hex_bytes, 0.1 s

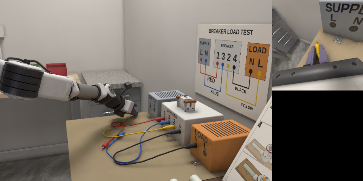R -14 385 1070, 49 58 65, 79 1 -61, 12. Camera 401, 0 25 97, 100 1 0

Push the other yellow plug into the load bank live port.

8037FA806800800800FF5
